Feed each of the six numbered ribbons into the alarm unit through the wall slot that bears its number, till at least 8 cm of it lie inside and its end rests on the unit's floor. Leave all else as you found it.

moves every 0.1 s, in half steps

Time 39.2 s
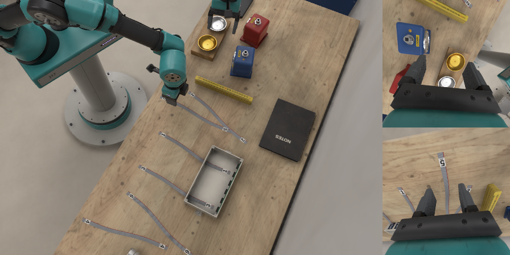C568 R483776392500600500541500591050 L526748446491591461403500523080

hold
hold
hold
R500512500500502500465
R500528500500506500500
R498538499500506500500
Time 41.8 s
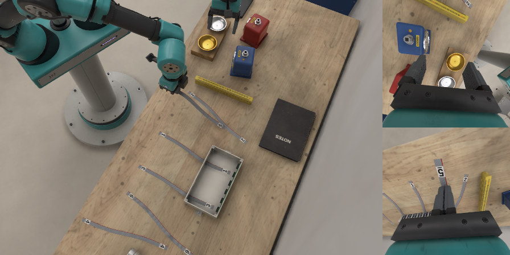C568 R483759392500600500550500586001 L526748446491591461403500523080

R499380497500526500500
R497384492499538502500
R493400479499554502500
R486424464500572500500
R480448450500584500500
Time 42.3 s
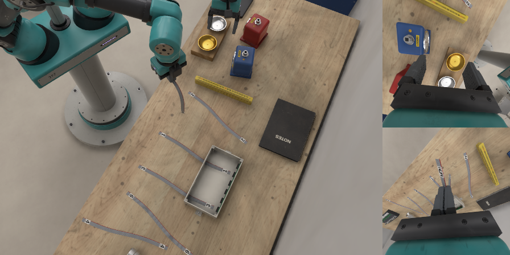C568 R480732386501600500586500551001 L526748446491591461403500523080

R477464446499588502500
R475476443499592502500
R475486443500590500500
R474490440500590500500
R474494440499588502500
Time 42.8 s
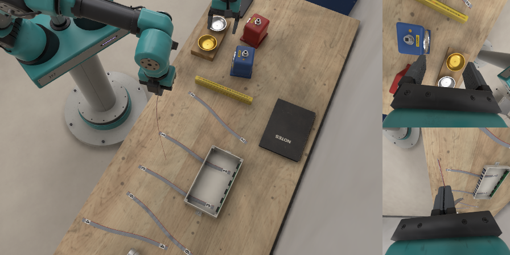C568 R473726370500600500594500467001 L526748446491591460403500523080

R475498438499590502500
R475502438500590500500
R476504439498588499500
R480506437497590501500
R484512437499588502500
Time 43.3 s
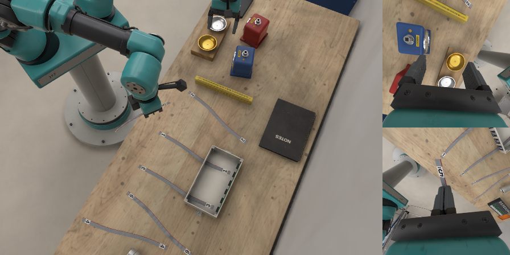C568 R466727353500600500536500407001 L526748446491591460403500523080

R488520434500588500500
R498530432500588500500
R509546431500582500500
R526564437499566502500
R546582447499542502500
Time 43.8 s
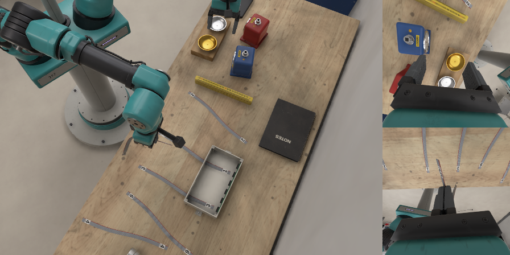C568 R469740335499600501465500406000 L526748446491591461403500523080

R560598456498524499500
R558600464498514499500
R551606469500508500500
R543614476
R531612482498500499500
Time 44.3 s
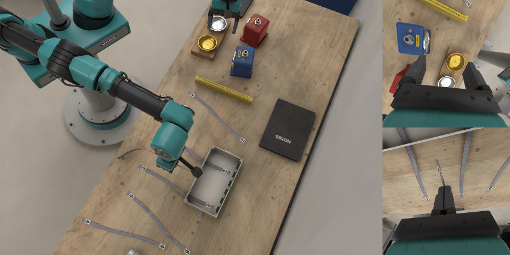C568 R483769326499600501455500411000 L526748446491591461403500523080

R520600486
R510576489
R503552495
R498528495
R495518491
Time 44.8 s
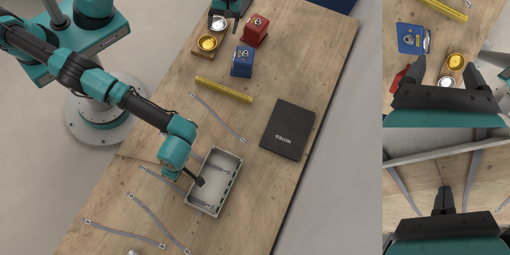C568 R484785323500600500455500410000 L526748446491591461403500523080

R494512486
R493506483
R492506485
R494508486
R495508488
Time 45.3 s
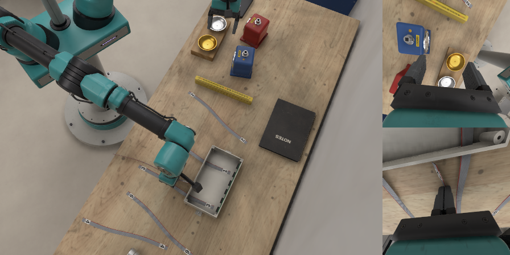C568 R482787319500600500456500410000 L526748446491591461403500523080

hold
hold
hold
hold
hold
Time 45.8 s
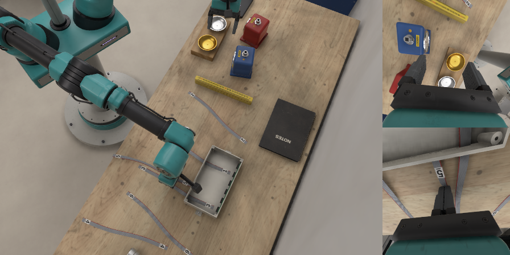C568 R482787319500600500456500410000 L526748446491591461403500523080

hold
hold
hold
hold
hold
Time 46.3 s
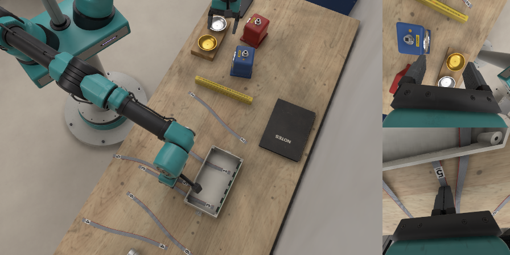C568 R482787319500600500456500410000 L526748446491591461403500523080

R500500500501504498500
R502498501499506497500
R504494502497510496500
R505492504497512496500
R504492502497510496500
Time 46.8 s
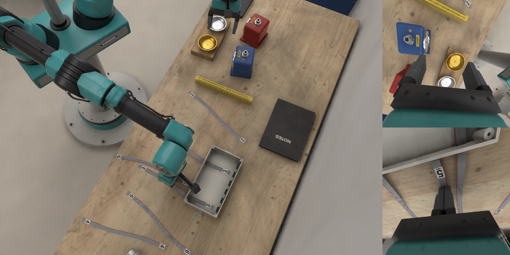C568 R483786319503600498449500414000 L526748446491591461403500523080

R504496502499506497500
hold
R500500500500502500500
hold
R500500500
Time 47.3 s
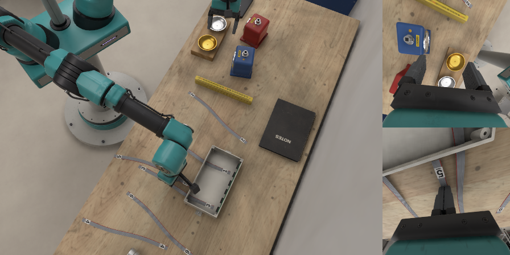C568 R483786319504600498446500416000 L526748446491591461403500523080

hold
hold
R502504501
R504508500
R507506499
R509502495
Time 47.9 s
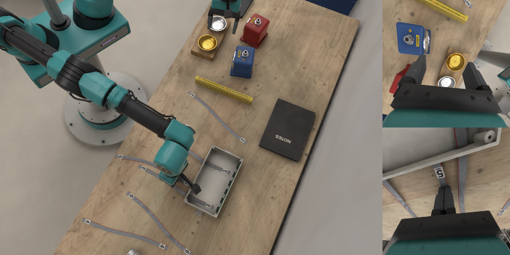C568 R484787319503600498446500416000 L526748446491591461403500523080

R509500495
R504502497
hold
hold
hold
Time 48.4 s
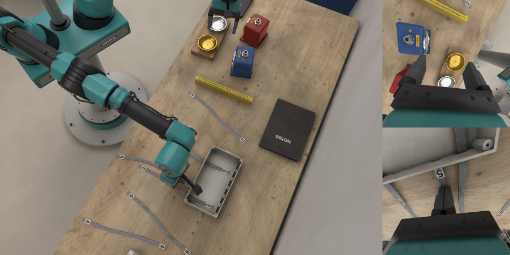C568 R485787318504600498446500416000 L526748446491591461403500523080

hold
R517498493495500491500
R531496486490500484500
R523498489491500487500
R509500495496500494510
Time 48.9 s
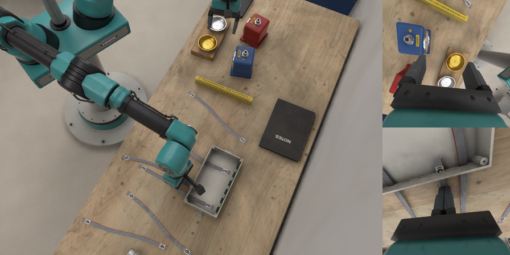C568 R489787316512599493446500416000 L526748446491591461403500523080

R504500497499500497509
hold
hold
R497498501500500500512
R492494503
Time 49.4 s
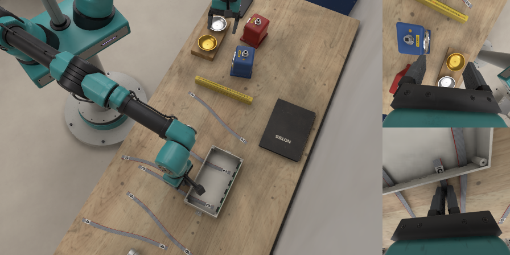C568 R489786316512599492446500416014 L526748446491591461403500523080

R483490507501498503523
R468488515503494504500
R455488520504492506500
R447490521505490509500
R452496521505490509500
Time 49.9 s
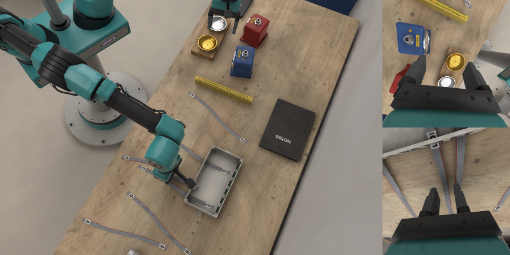C568 R479784321507600496452500412032 L526748446491591460403500523080

R464496514504492506500
R479498507505494504500
R491500505503498504500
hold
R500498500
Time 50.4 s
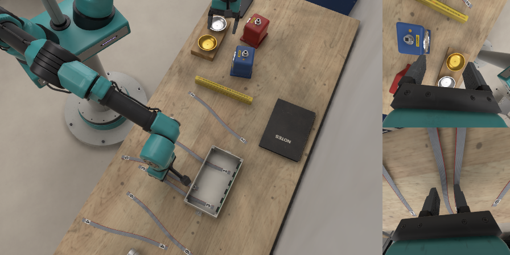C568 R475784323505600498455500411032 L526748446491591461403500523080

hold
hold
hold
R502504501499504502483
R501506503501508503500
R503508504505512504500
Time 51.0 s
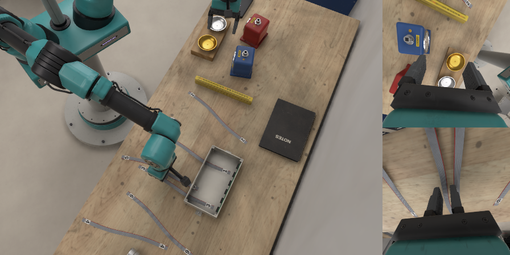C568 R475784323503600498451500413015 L526748446491591461403500523080

R503510504504514506500
R503510504502512505500
R499508502501508503493
R500512500
R500514500
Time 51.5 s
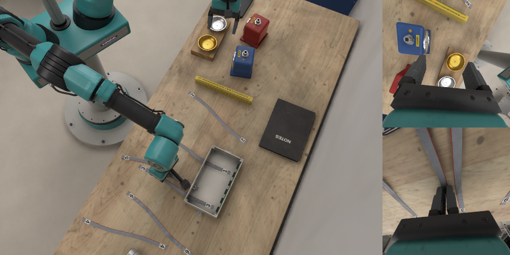C568 R475787324500600500445500417007 L526748446491591461403500523080

hold
R500502500
hold
hold
R500502500500500500497
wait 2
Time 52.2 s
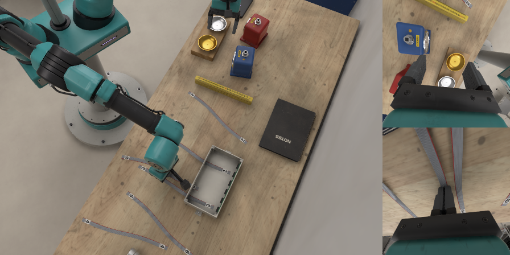C568 R475788324500600500445500417001 L526748446491591461403500523080

hold
R503500499
R509498495499498497500
R518496491496498494500
R528494485494498490500
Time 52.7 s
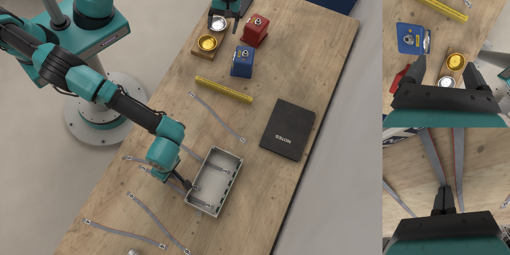C568 R478787322503600498446500416001 L526748446491591461403500523080

R537494480493496488500
R540496477493496488500
R539500479493498488500
R539500479493496488500
R532498480492496489500
